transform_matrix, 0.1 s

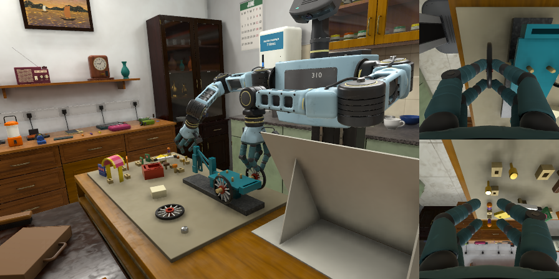R 312 -513 83, -1 -53 -85, 100 -2 0, 23, tips 18 -20 131, 19 19 131, -19 20 131, -19 -19 131. L 349 -40 111, -1 0 -100, 100 -4 -1, 2, tips 19 9 130, 19 -9 131, -19 -8 131, -19 10 131. Base. Camera 969 525 404, -60 -77 -23, -78 62 -6
right matrix: 0.016 1.000 -0.009 0.312 0.848 -0.018 -0.530 -0.513 -0.530 0.000 -0.848 0.083; gripper: 0.023; thumb: 0.018 -0.020 0.131; index: 0.019 0.019 0.131; middle: -0.019 0.020 0.131; ring: -0.019 -0.019 0.131
left matrix: 0.038 0.999 -0.005 0.349 0.999 -0.038 -0.001 -0.040 -0.001 -0.005 -1.000 0.111; gripper: 0.002; thumb: 0.019 0.009 0.130; index: 0.019 -0.009 0.131; middle: -0.019 -0.008 0.131; ring: -0.019 0.010 0.131
base: 0.000 0.000 0.000

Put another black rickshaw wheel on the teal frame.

right matrix: 0.016 1.000 -0.009 0.312 0.848 -0.018 -0.529 -0.513 -0.530 0.000 -0.848 0.083; index: 0.019 0.020 0.131; ring: -0.019 -0.020 0.131
left matrix: 0.040 0.999 -0.005 0.356 0.999 -0.040 -0.001 -0.040 -0.002 -0.005 -1.000 0.111; gripper: 0.000; thumb: 0.019 -0.005 0.124; index: 0.019 0.015 0.118; middle: -0.019 0.015 0.117; ring: -0.019 -0.013 0.118
